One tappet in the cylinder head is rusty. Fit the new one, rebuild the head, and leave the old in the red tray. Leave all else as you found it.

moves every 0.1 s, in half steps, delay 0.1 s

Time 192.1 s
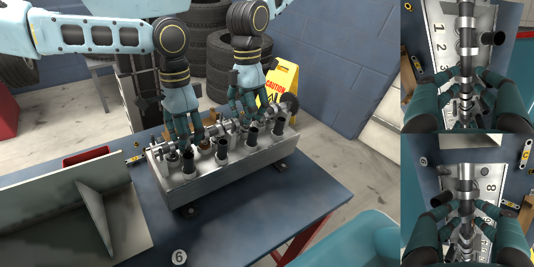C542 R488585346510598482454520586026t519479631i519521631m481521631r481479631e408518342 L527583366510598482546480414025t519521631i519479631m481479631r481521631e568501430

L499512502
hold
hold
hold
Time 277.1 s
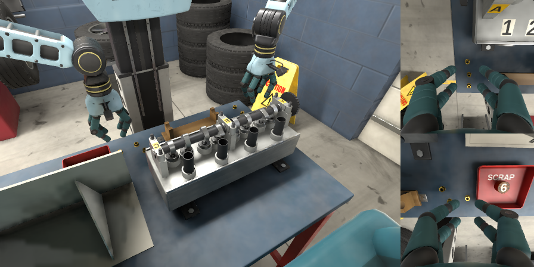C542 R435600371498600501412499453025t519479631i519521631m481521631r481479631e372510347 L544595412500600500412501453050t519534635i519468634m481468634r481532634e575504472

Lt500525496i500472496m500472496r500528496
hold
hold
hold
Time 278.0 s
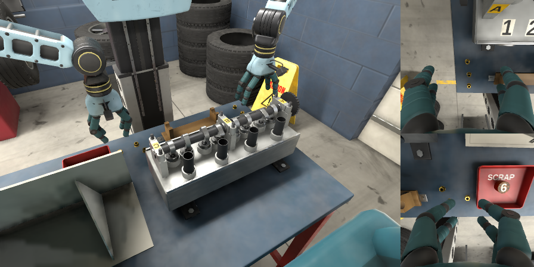C542 R435600371498600501412499453050t519466635i519532634m481532634r481468634e372510347 L544595412500600500412501453112t519566631i519434631m481434631r481566631e575504472

Rt500474496i500528496m500528496r500472496
Ri500515497r500485497
hold
hold
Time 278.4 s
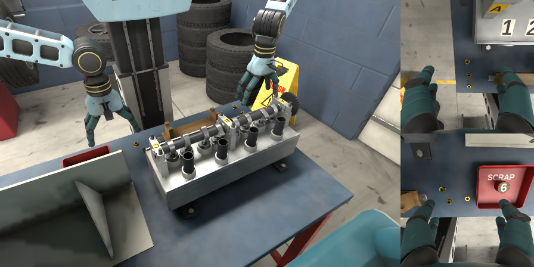C542 R435600371498600501412499453112t519435631i519565631m481565631r481435631e372510347 L544595412500600500412501453112t519566631i519434631m481434631r481566631e575504472

R499488502500496500500t500506500i500494500m500494500r500506500 L501486503498492499500t500494500i500506500m500506500r500494500
R501478503498492499500t500512500i500488500m500488500r500512500 L499474504498484499500t500488500i500512500m500512500r500488500
R501478503497480498500t500511500i500488500m500488500 L501470506497470498500t500489500i500512500m500512500r500488500
R499488504495470497500t500511500i500489500m500489500r500511500 L500474507495456497500t500489500i500511500m500511500r500489500
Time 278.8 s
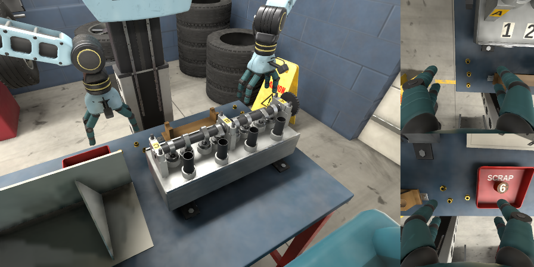C542 R435598371498600501413499451099t519443632i519558632m481558632r481442632e371510347 L544592412501600500414501448099t519557632i519442631m481442632r481558631e575504474

R499502504495460497500t500511500i500489500m500489500r500511500e493506503 L502484508494442494500t500489500i500511500m500511500r500489500
R502512504494452494500t500511497i500489497m500489497r500511498 L501490510494434494500t500489496i500511497m500511497r500489497
R501518506493446493500t500511490i500489491m500489491r500511492 L501494510494426494500t500489490i500511492m500511492r500489492
R501520506494442491500t500515483i500486485m500486485r500513486e489516509 L501496510494424491500t500484482i500514485m500514485r500486485
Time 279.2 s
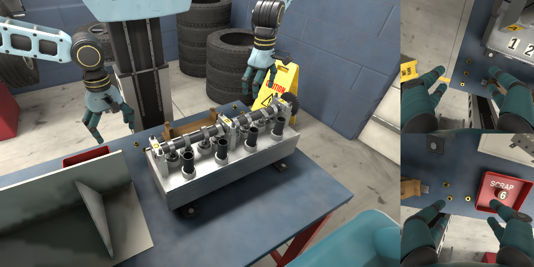C542 R435598371501600498426499432073t519456630i519545630m481545630r481455631e370510347 L545590414504600498435501424072t519543629i519455630m481455630r481545630e574504477

R502520508492438490500t500514484i500485483m500485483r500515483e484520513 L501498510494420491500t500486484i500515483m500515483r500485483
R502520508493436488500t499511488i500488487m500488487r500513486 L501498510495420489500t500489488i500513486m500513486r500487486
R504518508495436489500t500509493i500491491m500491491r500510490e481514514 L501498510497420491500t500491493i500509490m500509490r500491490
R504518508496436488500t500508496i500492494m500491494r500508493e484508513 L501498510498420489500t500492496i500508494m500509494r500491494
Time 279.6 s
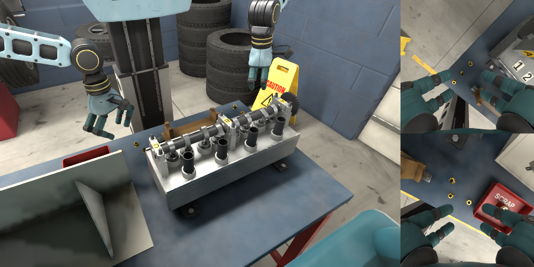C542 R436601372507600496450500413042t519472613i519530615m481530615r481470615e368513349 L545589415510600497469500405041t519528612i519470615m481470615r481530615e574505478

R506516509496436488500t500503498i500493497m500493497r500507497e482506512 L502500508499420490500t500497499i500507497m500507497r500493497
R504516508498436489500t500503499i500498498m500498498r500502498e478508514 L502502508501420488500t500497500i500503499m500503499r500497499
R504514508499436487500t500501500i500499499m500499499r500501499 L502506508502420489500t500499500i500502499m500502499r500499499
R504516508501436488500t500503499i500496498m500496498r500503498 L502514508502420489500t500496498i500505497m500505497r500495497
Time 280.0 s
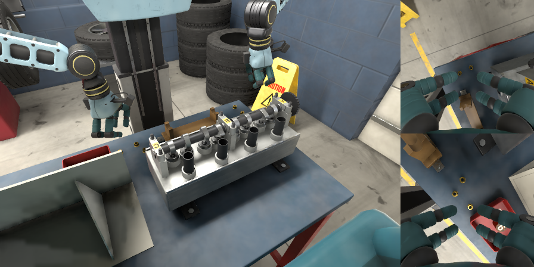C542 R437605373515599498489500401028t519478609i519522609m481522609r481478609e366514351 L546590416516599504520500402026t519521609i519478609m481478609r481522609e575505474

R504518508502436487500t500501500i500499500m500499500r500501500e485504512 L501528506504420491500t500499499i500503499m500503499r500497499
R506520506502438487500t500503498i500496498m500496498r500505498 L499544504506420492500t500497499i500505498m500505498r500495498
R504524505503438488500t500500501i500499501m500500501r500501501 L501566503506422492500t500501501i500499501m500499501r500501501
R502528504503438488500e502508501 L499582502506424492500
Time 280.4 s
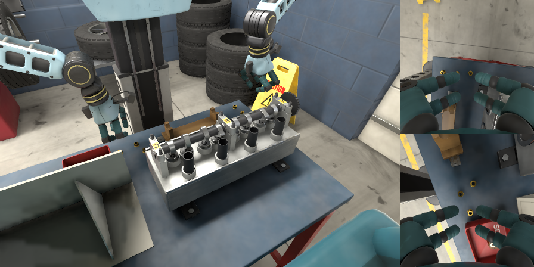C542 R438608374521598506525500403023t519481608i519520608m481520608r481480608e364515353 L546595417517598514561501421020t519518608i519482607m481482607r481518607e575507468

R501536503504442491500t500499501e509512497 L500594500507430493500
R502544501504450491500 L499594502506436494500i500499501r500501501
R500548500504462493500 L499588502505450496500
R500548500502474497500 L499578502502464497500
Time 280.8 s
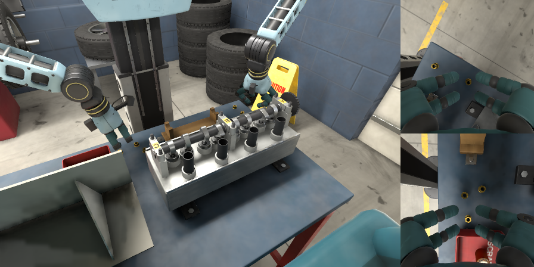C542 R439614375523596515554500416023t519480609i519520609m481520609r481480609e365517352 L546610418514596525587500450023t519520609i519480609m481480608r481520609e574514458

R498544503501484498500 L499566502501478498500
R498538503 L499556502
R499528502 L499542502
R499520502 L499530502
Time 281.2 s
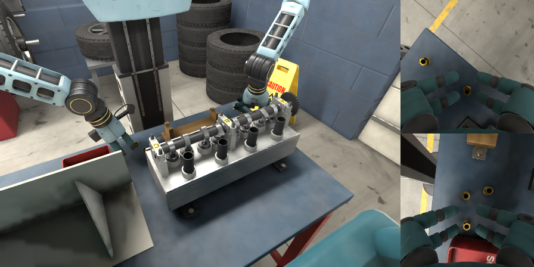C542 R439621375523596518562500421023t519480609i519520609m481520609r481480609e369519350 L546621418511595528593500462023t519520609i519480609m481480609r481520609e572520453

R499512502 L499518502
R499506502
L499504502
R499502502
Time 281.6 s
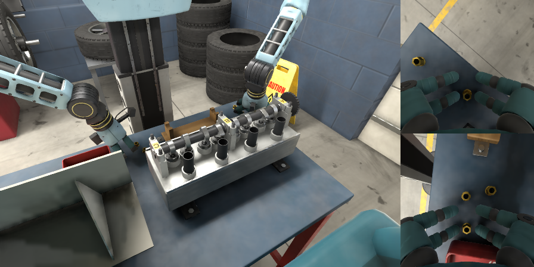C542 R439623375523596518562500421023t519480609i519520609m481520609r481480609e370521350 L546624418511596527593500462023t519520609i519480609m481480608r481520609e572522451

hold
L499502502500498500500m500499501
hold
hold
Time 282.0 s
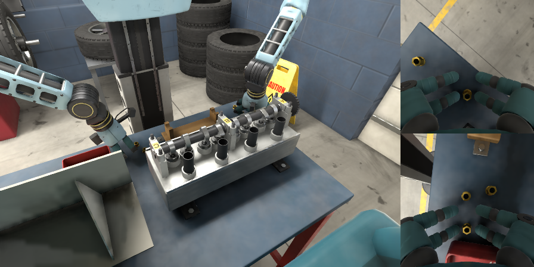C542 R438624375523596518562500421023t519480609i519520609m481520609r481480609e370521350 L546624418511596527593500463023t519520609i519480609m481480608r481520608e572522452

Lr500501501
hold
Lm500499502
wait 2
Rt500505500i500495500m500495500r500505500 Lt500495500i500505500m500504501r500496501
hold
Rt500505500i500495500m500495500r500505500 Lt500495500i500505500m500505500r500495500
Rt500505500i500495500m500495500r500505500 L501500503t500495500i500505500m500505500r500495500
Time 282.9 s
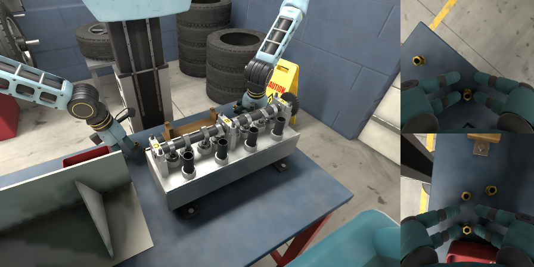C542 R438624375523596518562500421017t519484609i519517609m481517609r481483609e370521350 L546624418511596527593500463017t519516609i519483609m481483609r481518609e572522452

R502488501t500505500i500495500m500495500r500505500 L501488503500502500500t500495500i500505500m500504500r500495500
R502474501t500505500i500495500m500495500r500505500 L499470502500504500500t500495500i500505500m500504501r500496501
R504450498t500505500i500495500m500500499r500500499 L498442499500512500500t500495500i500505500m500499500r500501500e510468509
R509428490500502500500t500505500i500495500m500500499r500500499 L497414498500524500500t500495500i500505500m500499500
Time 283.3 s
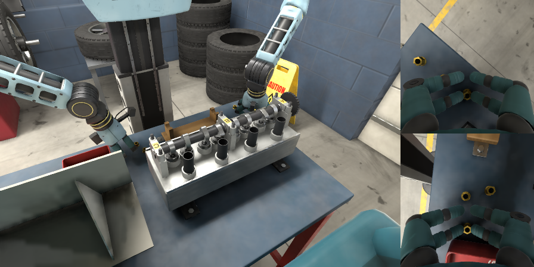C542 R439622375523596518562500421006t519489609i519511609m481513610r481487610e369520350 L546622418511596527593500462005t519510609i519489609m481487609r481513609e572521452

R526408476500506500500t500505500i500495500 L494384491501542498500t500495500i500505500
R540392462500510500500t500500499i500499499m500498499r500502499 L491360484501560498500t500498500i500503500m500501499r500499499
R553382449500514500500t500500498i500498497m500495497r500505497 L487346472501578498500t500499499i500502498m500504498r500496498
R561376442500514500500t500500499i500499498m500496498r500504498 L481344461503592499500i500502498r500495499
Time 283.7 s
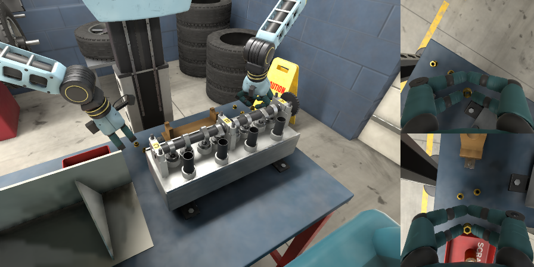C542 R442609371523596517559500420000t519494609i519507610m481514609r481486609e366514351 L545606416516596524583499445000t519506609i519493610m481486609r481514609e574513456

R566374438501516498500t500501499i500498498m500496498r500504498e521452480 L471360435503600499500e501448469
R571376434501516498500i500500499m500497499r500503499 L462384409503602499500e496452435
R578384427500516500500 L454420382501598498500m500501500e481462396
R585400417500516500500 L446452362501596498500t500498499i500502499m500501500
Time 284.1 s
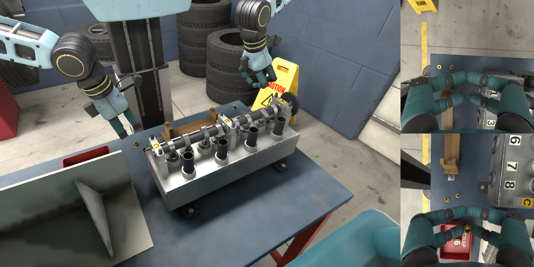C542 R452589361525596515552500415000t519493608i519507608m481513609r481487609e368507348 L542583406526596512544500410000t519506609i519493609m481489608r481510608e575505454

R595424409500516500500m500497498r500503498 L442472350501592498500
R601450404501516498500i500497498m500495497r500505497 L438482345500590500500m500501500
R599472410501514498500i500497499 L438484345499590502500
R589488418498514499500 L439486348497588501500i500503498
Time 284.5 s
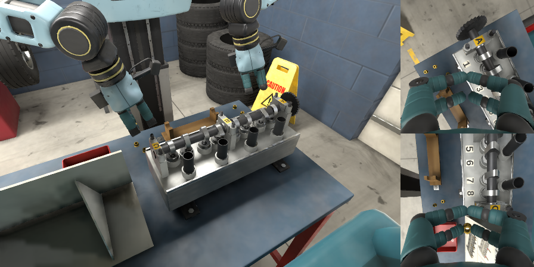C542 R467575347525596513544501410000t519493608i519507608m481513609r481487609e379502343 L533576383530596499493501400000t519506609i519493609m481490608r481510608e569501434

R567502439498510499500i500499500m500498498r500503498 L443488356497584501500
R544512460 L449490372497576501500
R525514478498504499500 L461500404496558502500
R512512489m500497498 L473510436494538501500t500499499i500502499
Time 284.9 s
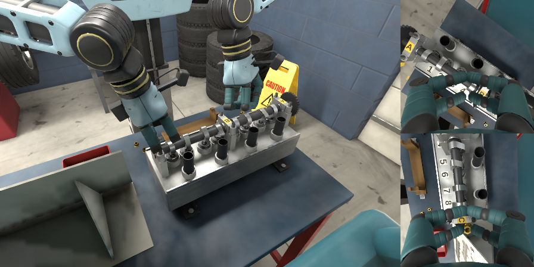C542 R479575335526596513539501408000t519493608i519507608m481513609r481488609e391503339 L524575358525596487448502414000t519506609i519493609m481491607r481510608e560500419

R507506497498502499500i500500499 L485514466494522501500
L492512483497512501500
L498506492
hold
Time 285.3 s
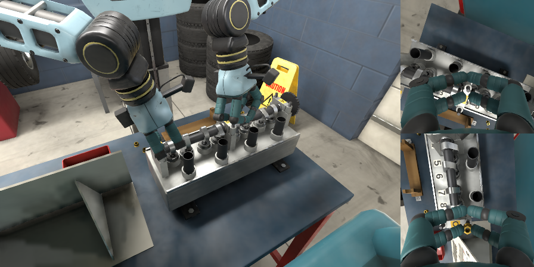C542 R481576333527596512538501408000t519493608i519507608m481513609r481488609e393504339 L521576350522596481435501424000t519506609i519493609m481491607r481510608e557502415

Ri500498499m500496498
Rm500495497r500504497 Lt500499499
hold
Ri500499500m500497498r500502498
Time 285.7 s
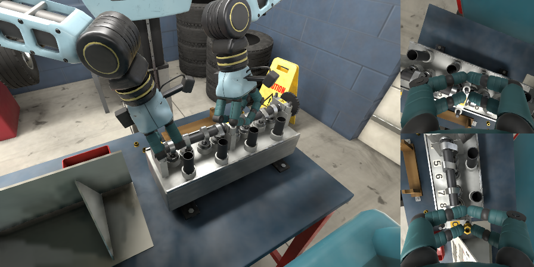C542 R481576333527596512538501407000t519493608i519507608m481513609r481488609e393504339 L520577349522596481433500425000t519506609i519493609m481491607r481510608e556502415

Rm500497499
hold
hold
Li500501498
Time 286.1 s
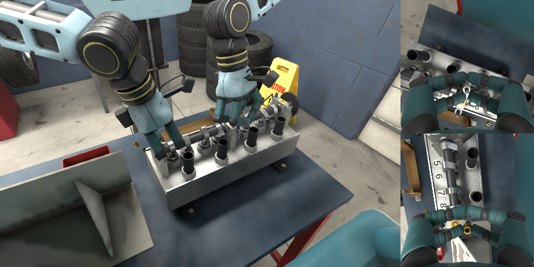C542 R481576333527596512538501407000t519493608i519507608m481513609r481487609e393504339 L520577349522596481433500425000t519506609i519493609m481491607r481510608e556502415

Lt500500499
hold
R501500503
R501502503 Lt500499500
R501504503
R501506503
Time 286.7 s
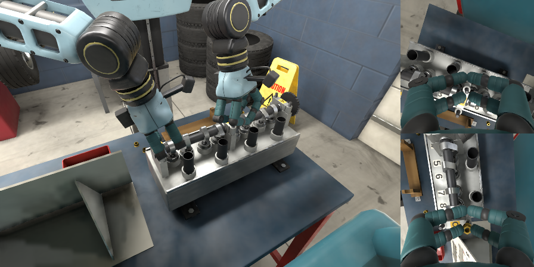C542 R481576333527596512538501407000t519493608i519507608m481513609r481487609e393504339 L520577349522596481433500425000t519506608i519493608m481491607r481510608e556502415

R501506503
R501506503 Li500502500
R501506503
R499508502498504499500 Li500502499
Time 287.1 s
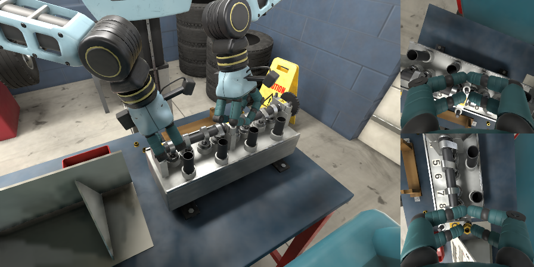C542 R481578333527596512538501407000t519493608i519507608m481513609r481487609e393505339 L520577349522596481433500425000t519506608i519493608m481491607r481510608e556502415

R500508500498512499500e503496499
R501506496500534500500
R501504491500560500500
R501502488500582500500
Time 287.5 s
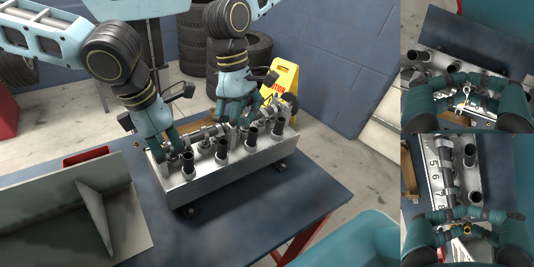C542 R481579333528596509532500405000t519493608i519507608m481513609r481487609e393505339 L520577349522596481433500425000t519506609i519493609m481491607r481510608e556502415

R499500487500592500500
R499500490500578500500
R499498494498550499500
hold
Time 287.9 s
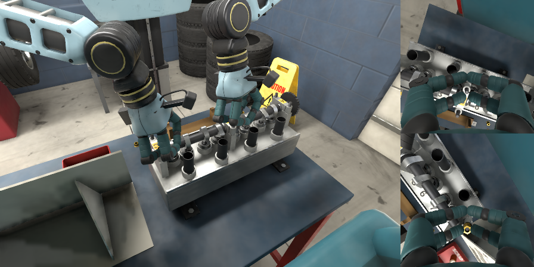C542 R481580330529596497486501401000t519493608i519507608m481513609r481487609e393504339 L520577349522596481433500425000t519506609i519493608m481491607r481510608e556502415

hold
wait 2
Rt500499500
Rt500496500i500503500m500500498r500500499
Rt500490501i500510501m500505499r500495500
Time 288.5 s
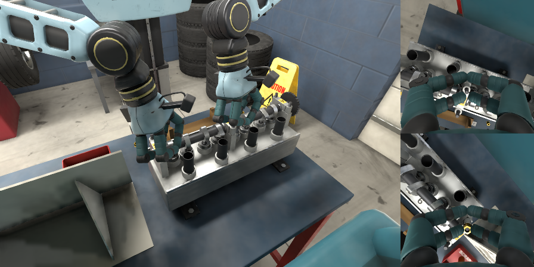C542 R481580330529596493476500403000t519493608i519507608m481513610r481487609e393503339 L520577349522596481433500425000t519506609i519493608m481491607r481510608e556502415

Rt500487501i500513501m500508500r500492500
Ri500511501m500508500 Li500502499
Rm500505500
Rm500502500
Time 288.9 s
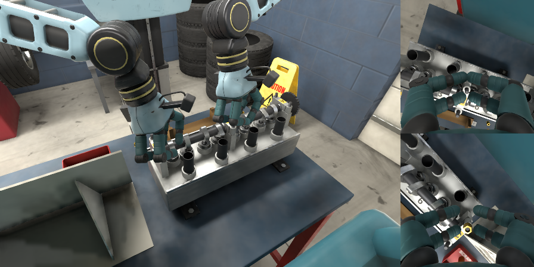C542 R481579330529596493476500403021t519481609i519518609m481519609r481481609e393503339 L520577349522596481433500425000t519506609i519493608m481491607r481510608e556502415

hold
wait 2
R499472504500504500500t500501500i500499500m500499500r500501500 L502482518500488500500
R494446508500510500500 L505470539500470500500t500503500i500497500m500497501r500503500
R478434529500532500500 L510474574500440500500t500510500i500491500m500492501r500507501
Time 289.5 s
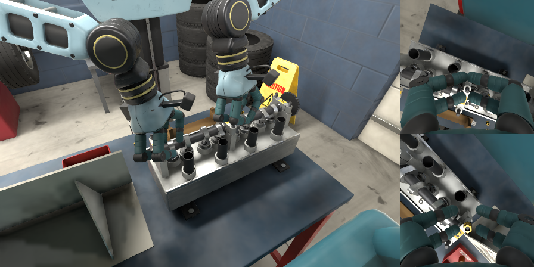C542 R481578330529596493475500403025t519479609i519520609m481521609r481479609e393503339 L521576350522596482436500423000t519506609i519493609m481491607r481510608e557502415

R459446554502556501500e469468506 L516490605500414500500t500514500i500487500m500490501r500510501e527496528
R436482580502572501500 L522506628500392500500t500511500m500492501e531502536
R421522599500580500500 L525516642500380500500
R414558606500582500500 L527524646501374498500
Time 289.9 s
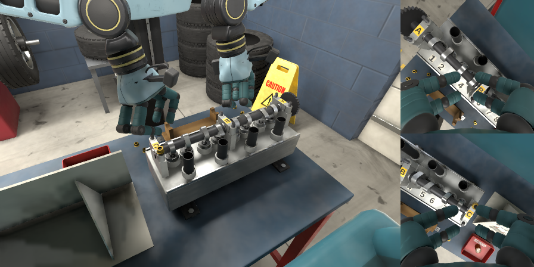C542 R474571338525596485448500415024t519480609i519520609m481520609r481480609e388499340 L523574366528596493478499402022t519520609i519481609m481482609r481519609e561500420

R417580606500584500500 L527532646503372499500
R424598596502582501500 L528544642503370499500m500499500
R431610588502582501500 L525560638503370499500
R436618585502582501500 L523578627503370499500
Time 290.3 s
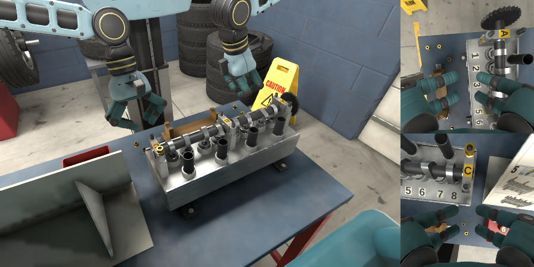C542 R461584354516596475415500447024t519480609i519520609m481520609r481480609e385505341 L528580390525596512547499412024t519521609i519480609m481480609r481520609e568504430

R437622583500582500500e535596512 L521596615504370501500e525544584
R436622580500580500500 L521608608504372501500e522544589
R439618577500576500500 L522612604502372501500e515538592
R446610565500566500500 L520614603500374500500
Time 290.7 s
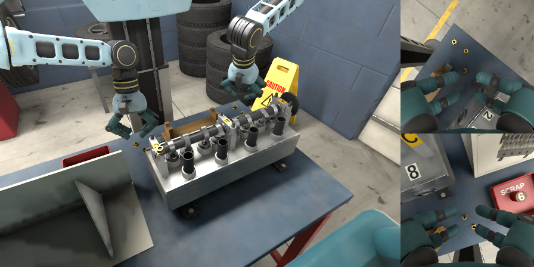C542 R451604367503596471400500491024t519480609i519520609m481520609r481480609e389521343 L531595409510596527594500466024t519521609i519480609m481480609r481520609e572512444

R457600553500552500500 L518612599500378500500
R472580534500534500500 L517606586500396500500
R485558519 L512598568500418500500
R493536507 L507578543500448500500
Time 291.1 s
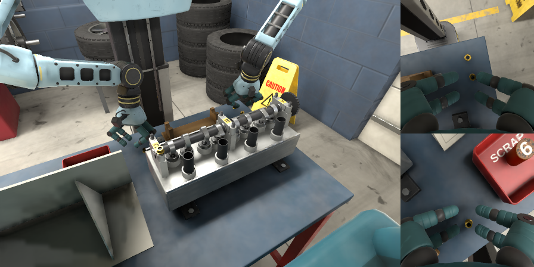C542 R444618374495596472402500518024t519480609i519520609m481520609r481480609e392534348 L533612422493596528597500525024t519521609i519480609m481480609r481520609e574517460

R496520502500502500500 L503558524500472500500
R499510502 L501536510
L499520504
L499510502
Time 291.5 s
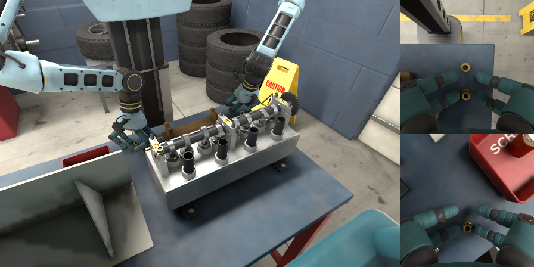C542 R444623375494596472402500521024t519480609i519520609m481520609r481480609e393536349 L534623428486595527588500547024t519521609i519480609m481480609r481520609e573521463

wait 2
L499502502500500500500
Lm500500501
Lr500501501
hold
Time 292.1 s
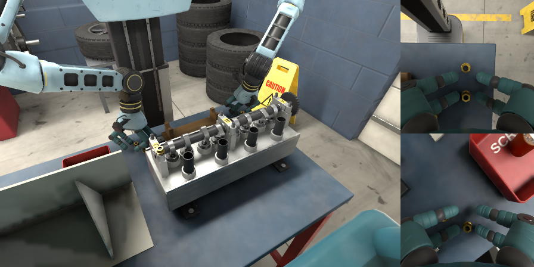C542 R444623375494596472402500521024t519480609i519520609m481520609r481480609e393536349 L534624428486596526588500547024t519521609i519480609m481480608r481520608e573521463

Lm500500502r500501502
hold
Lm500499502
hold
L499502502
L500500500
L499494497500504500500
L499494494
hold
L498500499r500500499
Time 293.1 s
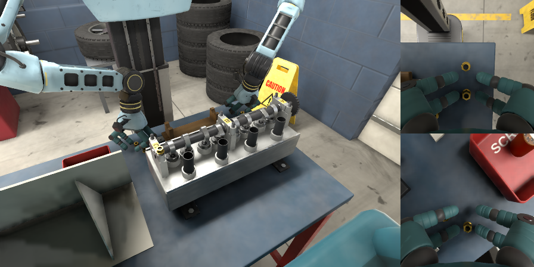C542 R444623375494596472402500521024t519480609i519520609m481520609r481480609e393537349 L534623427487596526589500546024t519521609i519480609m481480610r481521610e573521463

R497500501 L499504502m500500499
L499506502
hold
hold
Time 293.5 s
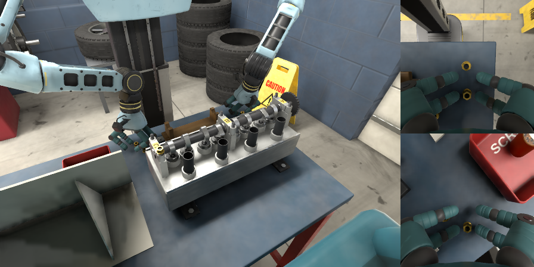C542 R444623375494596472402500521024t519480609i519520609m481520609r481480609e393536349 L534624427487596526589500546024t519521609i519480609m481480609r481520609e573521462

hold
Rt500505500i500495500m500495500r500505500 Lt500495500i500505500m500505500r500496500
hold
Rt500505500i500495500m500495500r500505500 Lm500504501r500496501
R499500502t500505500i500495500m500495500r500505500 Lt500495500i500505500m500504501r500496501
Rt500505500i500495500m500495500r500505500 Lt500495500i500505500m500504501r500496501
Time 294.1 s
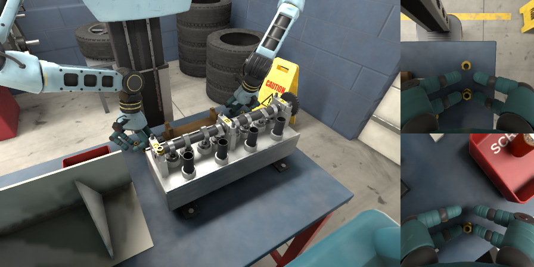C542 R444624375494596472402500521015t519485609i519515609m481516609r481484609e393536349 L535624427487596526589500546016t519516609i519484609m481484608r481517608e573522462

Rt500505500i500495500m500495500r500505500 Lm500504501r500496501
Rt500505500i500495500m500501500r500499500 Lt500495501i500505501m500504501r500496501
Rt500505500i500495500m500501500r500499500 Lt500495500i500505500m500499500r500501500
Rt500505500i500495500 Lt500495500i500505500
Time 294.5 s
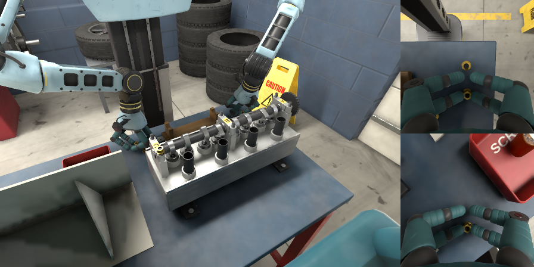C542 R444623375494596472402500521003t519491609i519510609m481513610r481487610e393536349 L534624427487596525589500546006t519511609i519489609m481487609r481513609e573522462

Rt500500499i500499499m500497499r500503499 Lt500495500i500505500
Rt500500498i500498497m500495497r500505497 Lt500500499i500501499m500502499r500498499
Ri500499498m500496498r500504498 Lt500499498i500502497m500505498r500495498
R500494500i500498498m500496498r500504498 L499494502t500500499i500501498m500503500r500497500
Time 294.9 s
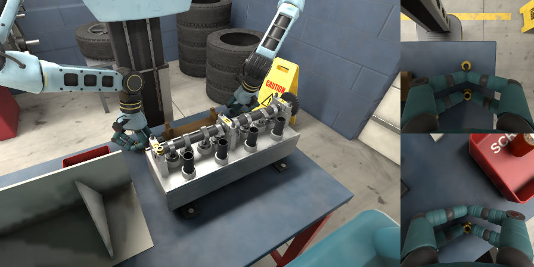C542 R444624375494596472402500521000t519493608i519507608m481513609r481487609e393536349 L535624427487596526589500546000t519507609i519493609m481487608r481514608e573522462

R500482500i500500499m500497498r500503498 L497480501502504501500
R508464498 L501460496500518500500m500502499
R522444496498498499500 L503440485500540500500t500500499e508472491
R548428489500496500500i500498499m500496498r500504498 L505424475500568500500
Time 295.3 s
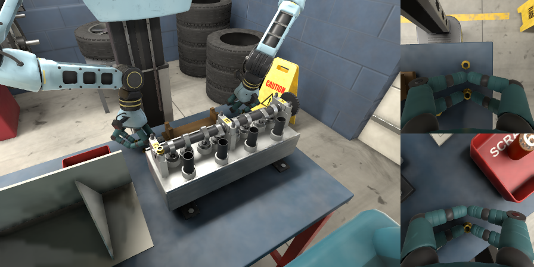C542 R444620375494596472402500520000t519493608i519507608m481513609r481487609e392536349 L535620427488596526591500541000t519507609i519493608m481487609r481513609e573521463

R574416483500494500500t500501500 L509414465501594498500
R596408475500492500500 L512408457501614498500t500499499m500503498r500496497
R610402473500490500500t500500501i500499500m500497498r500502498 L514404454501624498500i500502498m500504498
R616398472500490500500e586460483 L514400454501630498500
